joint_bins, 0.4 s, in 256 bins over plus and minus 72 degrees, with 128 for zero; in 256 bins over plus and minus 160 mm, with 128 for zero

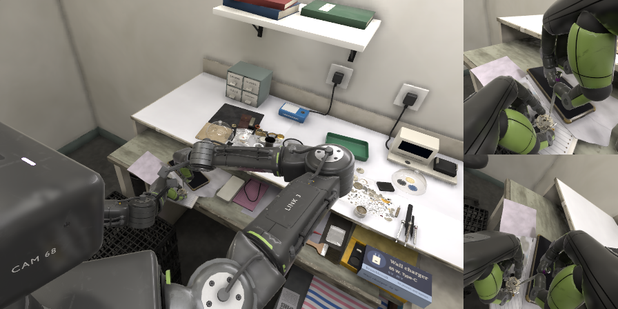R joints 106 59 -118 116 53 -45 58, 507 -218 892, 10 0 -99, 95 30 10, 0, tips 18 38 106, 19 52 108, 7 45 63, -11 43 56, -22 42 51. L joints 72 -1 -101 88 10 -66 142, 498 -205 835, 26 -65 -72, -96 -27 -10, 13, tips 16 -27 124, 15 -65 125, 7 -43 70, -10 -41 62, -21 -39 57. Torso joints 363. Camera -110 -171 1544, 71 -23 -67, -25 -97 7

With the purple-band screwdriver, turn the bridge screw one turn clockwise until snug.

126 127 130 130 122 120 140 0 128 128 128 128 128 128 128 128 128 128 128 128 128 128 128 128 128 128 128 128 128 128 0 128 128 128 128 128 128 128 128 128 128 128 128 128 128 128 128
